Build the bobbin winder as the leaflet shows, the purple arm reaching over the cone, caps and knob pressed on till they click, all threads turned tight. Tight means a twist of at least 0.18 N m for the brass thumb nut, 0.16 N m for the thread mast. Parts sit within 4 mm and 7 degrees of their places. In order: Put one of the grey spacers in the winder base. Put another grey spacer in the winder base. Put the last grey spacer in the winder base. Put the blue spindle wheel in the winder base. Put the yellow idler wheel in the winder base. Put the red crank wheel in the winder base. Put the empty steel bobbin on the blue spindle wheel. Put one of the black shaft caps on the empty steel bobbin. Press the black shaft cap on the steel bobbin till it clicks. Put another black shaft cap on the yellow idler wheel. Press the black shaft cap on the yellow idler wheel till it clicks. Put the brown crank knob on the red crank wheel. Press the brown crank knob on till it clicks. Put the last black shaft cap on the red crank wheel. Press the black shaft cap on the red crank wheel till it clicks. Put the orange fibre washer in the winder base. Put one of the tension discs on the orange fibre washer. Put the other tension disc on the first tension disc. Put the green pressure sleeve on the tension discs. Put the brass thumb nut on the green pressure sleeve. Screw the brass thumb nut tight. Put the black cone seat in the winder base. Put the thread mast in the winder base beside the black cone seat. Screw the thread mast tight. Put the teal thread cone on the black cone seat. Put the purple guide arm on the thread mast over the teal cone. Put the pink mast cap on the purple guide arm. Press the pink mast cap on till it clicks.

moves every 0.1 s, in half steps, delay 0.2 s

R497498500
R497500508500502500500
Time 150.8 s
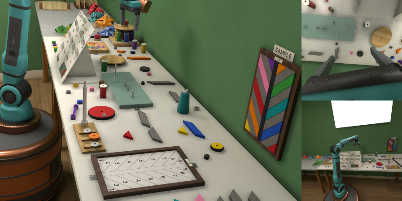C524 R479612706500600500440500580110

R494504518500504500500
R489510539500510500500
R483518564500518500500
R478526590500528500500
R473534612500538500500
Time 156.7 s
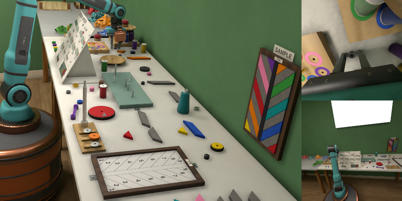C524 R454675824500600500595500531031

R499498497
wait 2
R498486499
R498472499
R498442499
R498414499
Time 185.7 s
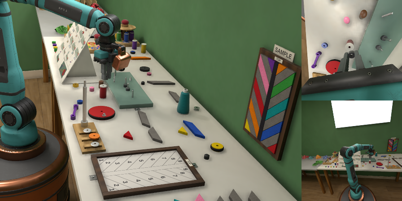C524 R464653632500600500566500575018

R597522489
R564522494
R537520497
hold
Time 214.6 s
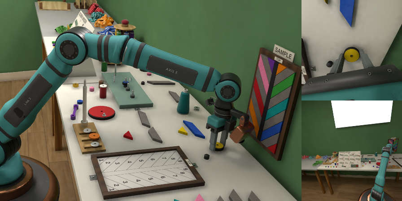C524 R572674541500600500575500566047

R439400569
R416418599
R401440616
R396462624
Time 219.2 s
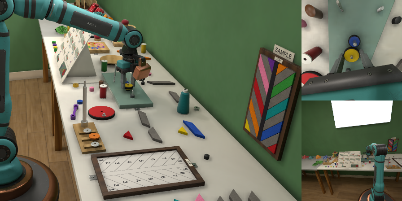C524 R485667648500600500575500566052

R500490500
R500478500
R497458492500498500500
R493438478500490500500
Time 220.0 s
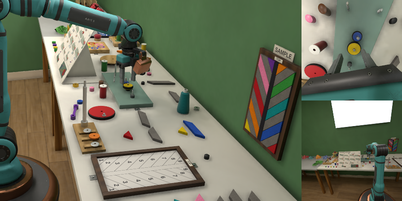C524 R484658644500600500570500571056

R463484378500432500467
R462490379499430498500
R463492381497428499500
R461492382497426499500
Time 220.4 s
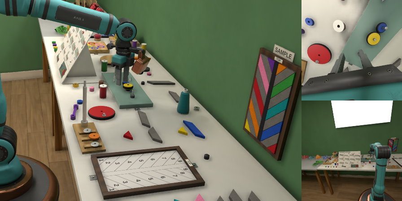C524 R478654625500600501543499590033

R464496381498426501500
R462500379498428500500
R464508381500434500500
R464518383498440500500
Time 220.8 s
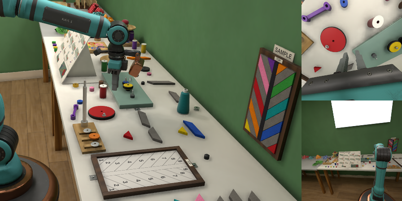C524 R472654606500600501504499600023

R469532398498452500500
R475544420498464500500
R482548445498476499500
R489544469
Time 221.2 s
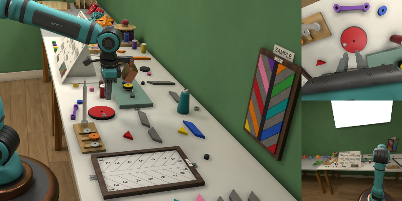C524 R467657588500600500472500596023

R493530485
hold
hold
hold
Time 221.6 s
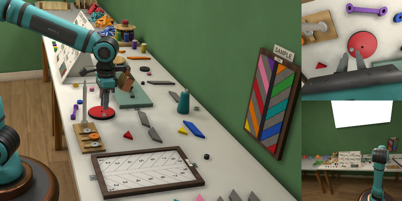C524 R465664582500600500464500593023

hold
R500504500
R500510500500502500500
R500520500
R498524499
R498528499
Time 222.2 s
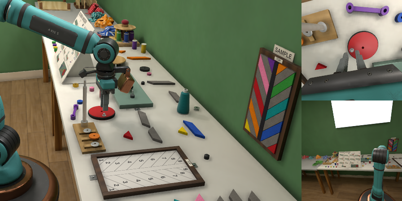C524 R465665582500600500464500593023

R498526499
R497522501
R497516501
hold
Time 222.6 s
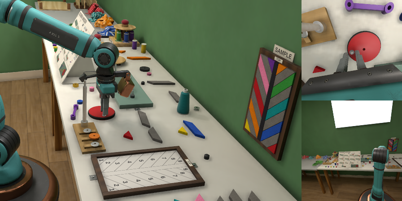C524 R466670582500600500465500594023

hold
hold
R498498499502502501477
hold
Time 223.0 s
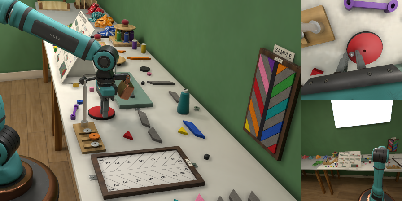C524 R466672582500600500465500594023

hold
hold
hold
hold
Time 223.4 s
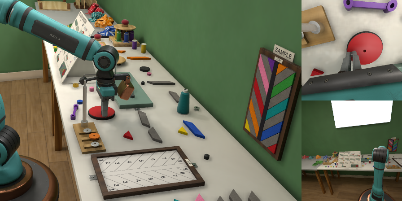C524 R466672582500600500466500594007

R498484499
R499466502
R502432505
R508404514
R530390541
R553392571500502500500
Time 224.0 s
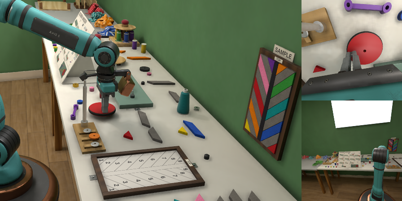C524 R466666583500600500466500594007

R579422604
R593454623500504500500
R598486629
R596504625
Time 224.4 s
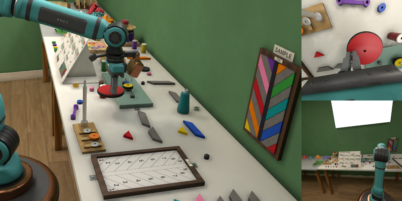C524 R475650594500600500466500594007

R581516609503502499500
R565522588
R541526559
R525524534
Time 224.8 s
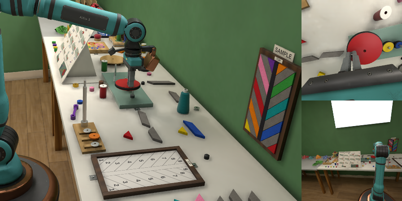C524 R490651614500600499468500595007

R510516514
hold
R497500501
hold
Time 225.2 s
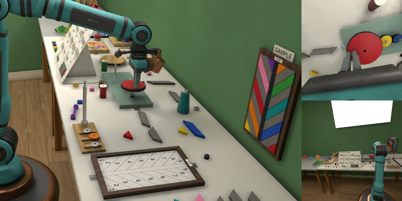C524 R495655619500600500468500595007

hold
R497504503
R497510503
R495516503
R496518501
R497518501
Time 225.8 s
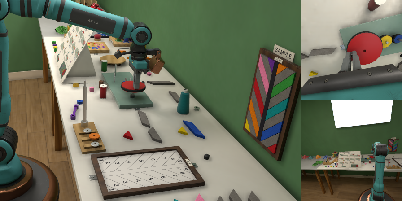C524 R494656620500600500468500595007

R497518501
R497522501
R497524501
R497520501
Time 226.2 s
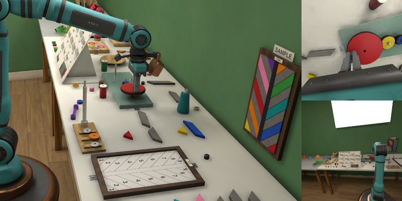C524 R494659620500600500468500595007

R497514501
R497508501
R497504501
hold
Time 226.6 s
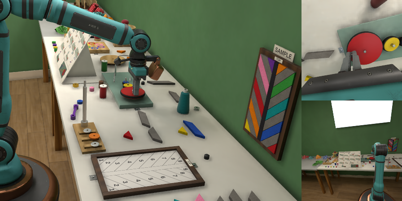C524 R494663620500600500468500595007

hold
R497500501500500500511
hold
hold
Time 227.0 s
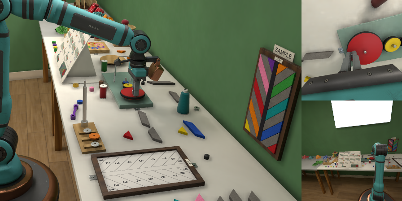C524 R494664620500600500468500595007

hold
R498496499
R498486499
R498472499501502498500
R504450501502514494500
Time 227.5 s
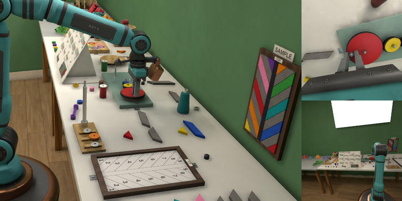C524 R494664620500600500468500595018

R512432502501528490500
R532422504504546482500
R552424508502560478500
R572436509501570474500
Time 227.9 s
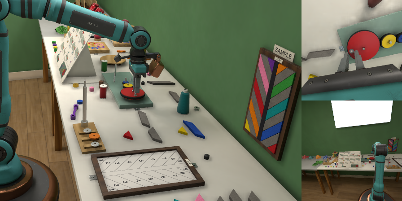C524 R495658620502600501474500596018

R581452510499574472500
R586466508495576470500
R585474507492578469524
R587482507488580470500
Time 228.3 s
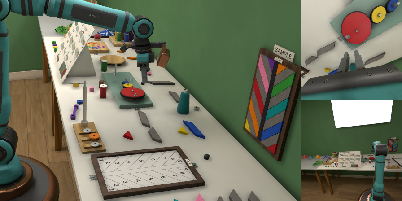C524 R505648621515599498509500600018

R585488506485580471500
R588492502483578475500
R589494503480576477500
R592494502479574478500
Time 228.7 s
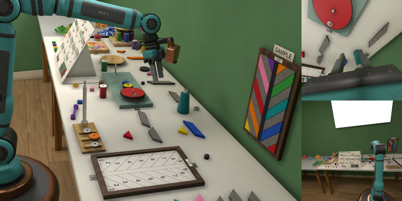C524 R519644622527595483551500586042

R598494503479570481500
R610494502483558486500
R626498501486540492500
R626510493492522495500
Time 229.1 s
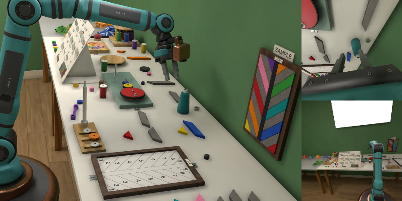C524 R534644623527589462582500558042

R614528487
R584560484
R555586486
R529598492
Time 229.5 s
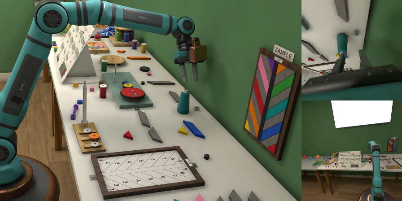C524 R555645622522585452591500542042

R511590497
R503566499
R498544499500500500500
hold
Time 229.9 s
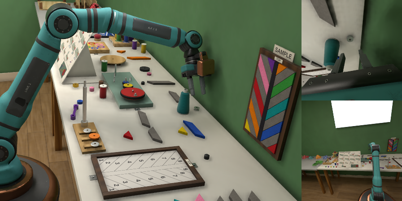C524 R562660620522585452591500542042

hold
R497500501
hold
hold
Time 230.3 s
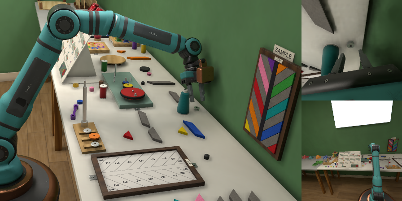C524 R562666620522585452591500542042

R498504499
R498510499
R501520498
R501526498
R501530498
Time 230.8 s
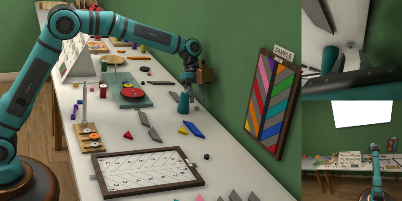C524 R562667620522585452591500542042

R498530499
R498524499
R497516501
R497508501
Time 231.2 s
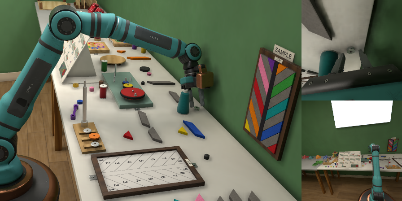C524 R563672620522585452591500542042

hold
hold
hold
R498496499500500500460
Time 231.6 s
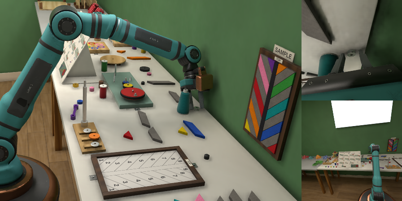C524 R563674620522585452591500542042

R498496499500500500460
R498496499500500500470
R497496501
hold
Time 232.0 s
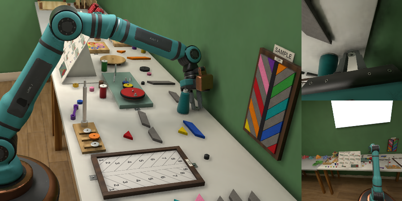C524 R563674620522585452591500542024

hold
R497484501
R497470501
R495440502501502498500
R487416504499504497500
R466392514498510499500
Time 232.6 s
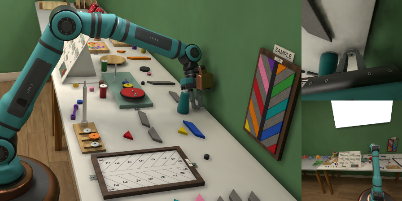C524 R563672620522585452591500542024

R440382525500514500500
R408394541500520500500
R383414551500524500500
R365444559500526500500
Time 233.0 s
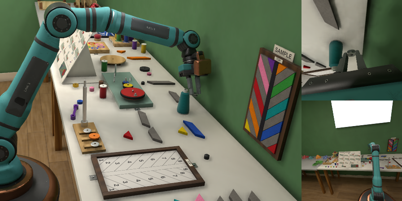C524 R557656622520585451593500537024

R356466563499528502500
R351486566499528502500
R351496566501530503500
R351506567501528502500
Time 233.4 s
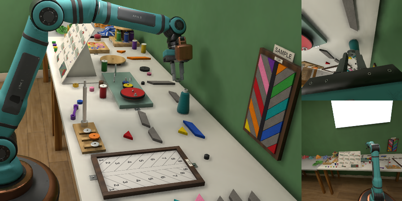C524 R536647632513585448597499523024

R351508568502528500500
R349512567500528502500
R351516567500526502500
R360518563500522502500
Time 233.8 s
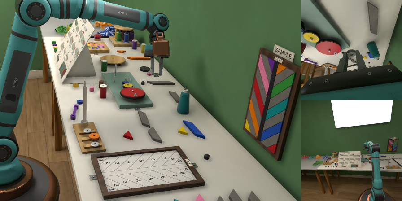C524 R513647642505585447600499508024

R371522559502518502500
R392524549502514502500
R413528538
R442528526
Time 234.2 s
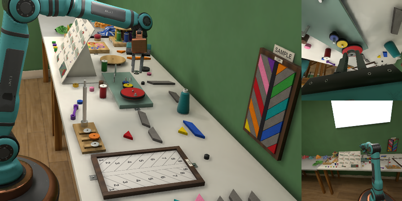C524 R491650653498585447600499496024

R466524514
R484516506
R492508502500500500500
hold
